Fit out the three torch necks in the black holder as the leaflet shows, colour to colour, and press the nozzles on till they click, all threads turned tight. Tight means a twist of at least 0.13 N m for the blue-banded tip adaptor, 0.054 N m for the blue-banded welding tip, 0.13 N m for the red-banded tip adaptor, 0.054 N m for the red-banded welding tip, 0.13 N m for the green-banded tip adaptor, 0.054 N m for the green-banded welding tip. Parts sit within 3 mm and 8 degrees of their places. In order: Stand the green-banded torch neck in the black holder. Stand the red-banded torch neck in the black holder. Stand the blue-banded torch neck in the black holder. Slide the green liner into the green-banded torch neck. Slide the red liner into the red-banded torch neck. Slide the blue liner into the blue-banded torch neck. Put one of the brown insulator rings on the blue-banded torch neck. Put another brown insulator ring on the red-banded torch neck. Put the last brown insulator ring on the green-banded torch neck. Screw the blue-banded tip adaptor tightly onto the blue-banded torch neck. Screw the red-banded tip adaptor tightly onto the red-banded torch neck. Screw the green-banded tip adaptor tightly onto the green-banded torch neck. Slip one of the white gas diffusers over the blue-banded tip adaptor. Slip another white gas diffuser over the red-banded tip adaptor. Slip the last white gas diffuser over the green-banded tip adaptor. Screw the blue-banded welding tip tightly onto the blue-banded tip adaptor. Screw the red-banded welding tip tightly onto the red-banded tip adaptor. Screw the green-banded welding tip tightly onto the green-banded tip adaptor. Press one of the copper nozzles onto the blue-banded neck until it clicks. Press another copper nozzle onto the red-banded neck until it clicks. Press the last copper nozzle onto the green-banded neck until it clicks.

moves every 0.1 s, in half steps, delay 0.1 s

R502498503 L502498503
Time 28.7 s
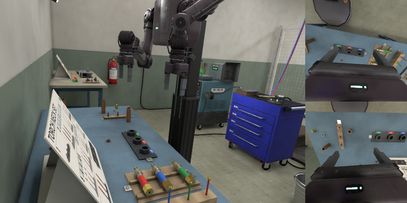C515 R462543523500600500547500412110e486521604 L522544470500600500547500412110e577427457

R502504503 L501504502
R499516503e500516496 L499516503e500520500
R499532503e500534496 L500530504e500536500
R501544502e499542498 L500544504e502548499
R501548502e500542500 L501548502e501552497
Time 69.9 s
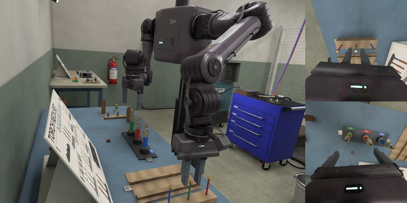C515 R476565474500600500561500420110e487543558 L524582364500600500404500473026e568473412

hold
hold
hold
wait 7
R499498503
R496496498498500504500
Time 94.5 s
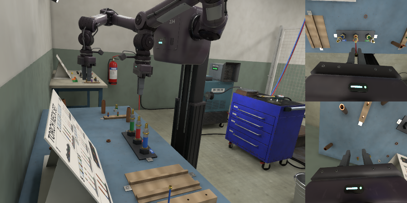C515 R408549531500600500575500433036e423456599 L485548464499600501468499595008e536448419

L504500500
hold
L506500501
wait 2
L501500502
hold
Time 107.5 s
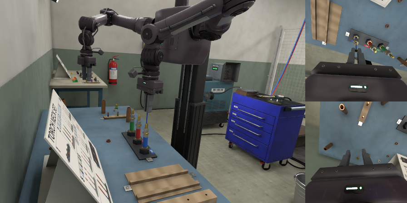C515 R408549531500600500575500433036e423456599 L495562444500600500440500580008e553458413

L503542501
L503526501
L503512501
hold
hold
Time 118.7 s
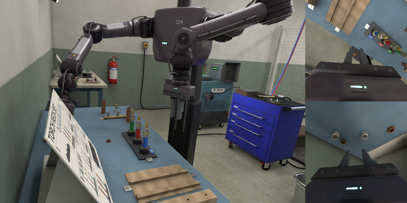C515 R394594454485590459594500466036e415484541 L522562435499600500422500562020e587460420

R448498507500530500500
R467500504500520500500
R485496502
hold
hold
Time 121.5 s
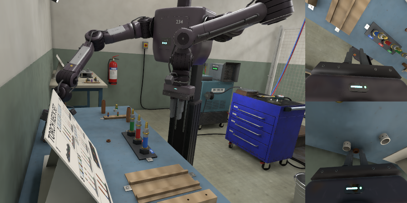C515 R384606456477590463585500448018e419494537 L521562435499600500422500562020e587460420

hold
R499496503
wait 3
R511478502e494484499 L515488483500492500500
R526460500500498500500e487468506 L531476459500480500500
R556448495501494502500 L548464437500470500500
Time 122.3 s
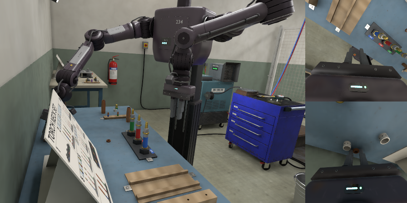C515 R385605456477590463585500448018e418492537 L522561433499600500420500560020e589460420

R587448492501490502500 L560454419500462500500
R604448489500488500500 L565450409500458500500
R613452488500488500500e496474498 L567450408500458500500
R615454487500486500500e500476488 L563450413499460498500
R616456488502486499500e503482482 L557454419501462497500
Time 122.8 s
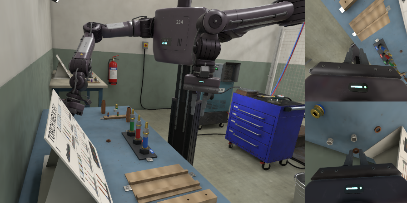C515 R408591453480590461590501456018e415483541 L538549411499600500404499528020e608459427

R616456488501488497500e506484475 L549460431501468497500
R616454488499488498500 L538468448499474498500
R616454488500488500500 L525478465497482499500
R616454488500488500500e521492451 L518486479500490500500
R615456491500488500500e522486446 L508492490500496500500
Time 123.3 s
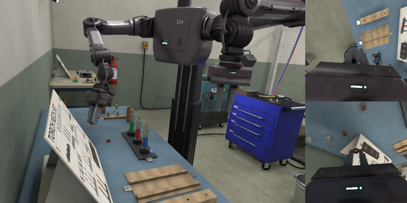C515 R441578449485590459594500467018e416479535 L550540393500600500400500500020e613459430

R615456491500488500500
R614454489500488500500
R614458489500488500500e543490433
R610462490500488500500
R603468491500488500500 L500498504
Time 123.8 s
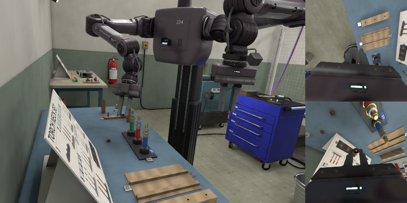C515 R473566445490590457598500478018e425476519 L551539391500600500400500499020e613459430

R587484492500490500500
R566500496500494500500
R538512500499496498500
R515518502499496498500e514506491
R502512503
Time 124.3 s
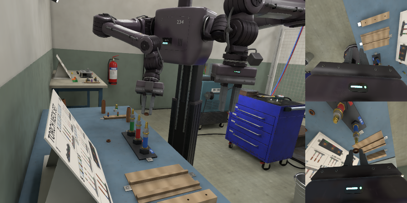C515 R494564443493590457599500486018e436478507 L551539391500600500400500499020e613459430

hold
hold
hold
hold
hold
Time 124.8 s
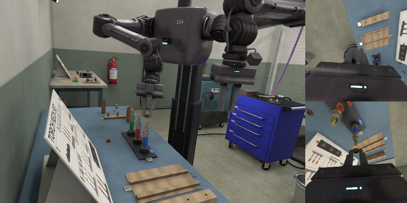C515 R494565443494590457599500487018e436477506 L551539392500600500400500499020e613459430

hold
hold
L498498504
R498498504 L496496505
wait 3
R500514500
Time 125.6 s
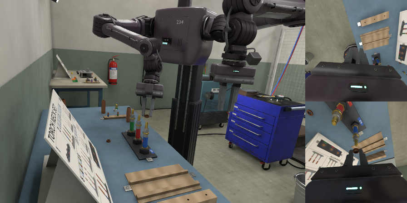C515 R494565443494590457599500487018e436477507 L550539392500600500400500499020e613459430

R500526500
R501526502500500500500
R499522503
R500524504 L500498504
R500526504
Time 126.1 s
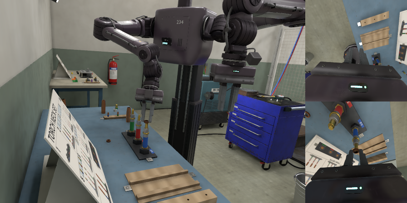C515 R494572442494590457599500487018e437481506 L550539392500600500400500499020e613459430

R499524503
R499518503
R499510503
hold
hold
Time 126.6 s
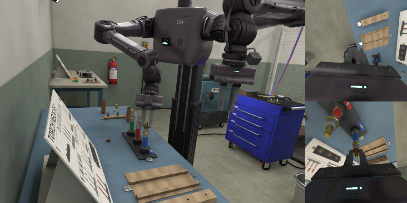C515 R494577442494590457599500487018e437484507 L551539392500600500400500499020e613459430

R499498503500500500512
hold
hold
hold
hold
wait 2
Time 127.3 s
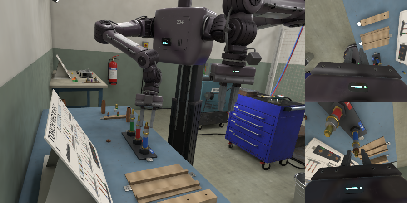C515 R494577442494590457599500487030e437484507 L551539392500600500400500499020e613459430

hold
R501476516e497482499
R503454527500500500505
R502444529
R495450529501498502500
R465472522504494500500
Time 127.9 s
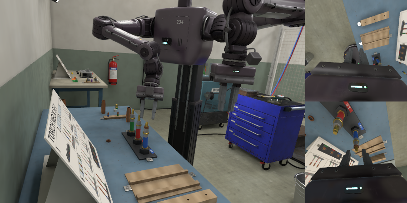C515 R494567447494590457599500487035e435480508 L551539392500600500400500499020e613459430

R431500515509490499500
R400522511512488500500e447486558
R383536510512484500500e448488564
R379542508512482500500e458496560
R378542506513482499500e472500546
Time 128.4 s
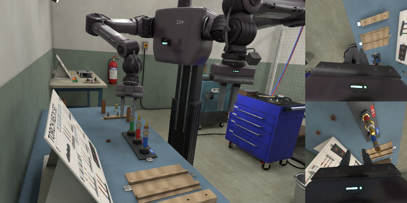C515 R470571450499594465600501499035e423475521 L550539392500600500400500499020e613459430

R378542506514482500500e481502533
R381544507513484501500e492506514
R386546506513484501500e499508503
R394548505511484502500e506514491
R414548507509486504500e512520481
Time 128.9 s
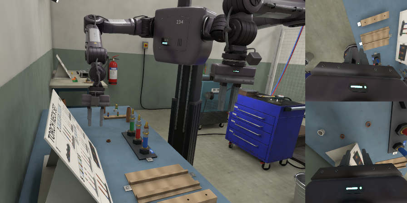C515 R438584451504597478599500515035e419476529 L551539392500600500400500499020e613459430

R439546505507490503500e516522476
R465536505504494502500
R487526506503496501500
R498514504
hold
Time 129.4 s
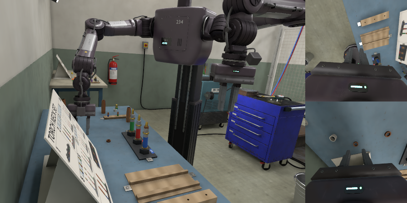C515 R426595452504599483597500523035e421481525 L551539392500600500400500499020e613459430

hold
L499498503
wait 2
R499518503
R499536503
R499544503
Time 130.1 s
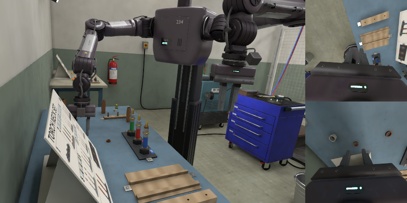C515 R426596452504598483597500523035e422482524 L551539392500600500400500499020e613459430

R499544503
R499534503
R500520504500500500464
R502508503
hold
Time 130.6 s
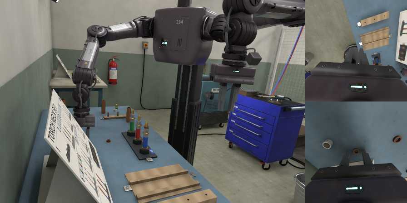C515 R426607452504599484597500523035e425489522 L551539392500600500400500499020e613459430

hold
hold
hold
hold
hold
R502474503
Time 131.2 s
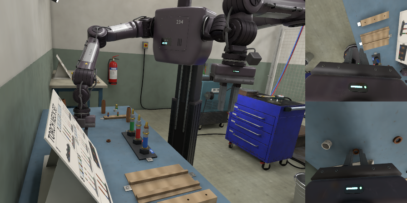C515 R426607452504599484597500523019e425490522 L551539392500600500400500499020e613459430

R510448505
R534426509500502500500e481450512
R559416515500504500500
R578416519501504502500
R592424522502504499500
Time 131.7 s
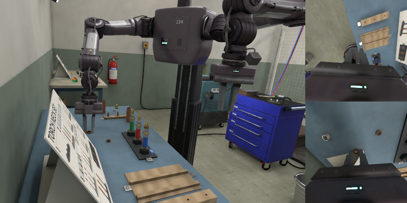C515 R435590454503598483598501521019e421480526 L551539392500600500400500499020e613459430

R599432522502504499500
R604438522500504500500e508476483
R604440522500504500500e512472474
R603440525502504499500 Le491492496
R599446522502504499500
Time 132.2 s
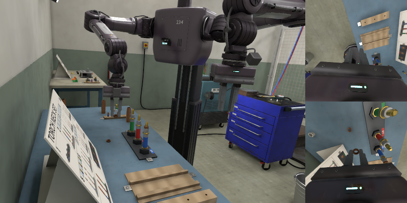C515 R464572459502599483599501517019e421471525 L551539392500600500400500499020e613459430

R591456520500504500500
R576474518500504500500
R559490515
R535508511
R513516506
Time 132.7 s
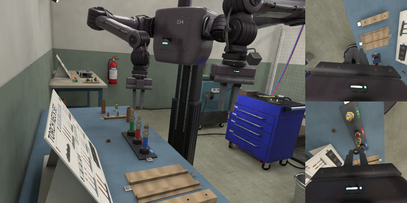C515 R485564463502599483599501514019e427469516 L551539392500600500400500499020e613458430

R502512503499502498500
hold
R500500504500500500500
hold
R501498502
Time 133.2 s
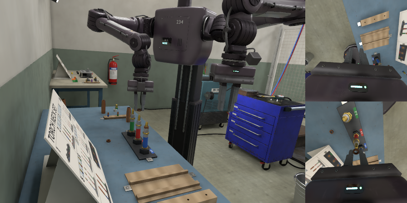C515 R486566464502599483599500513019e428471515 L550539392500600500400500499020e613458430

hold
hold
hold
R500516504
R502532503
R502534503
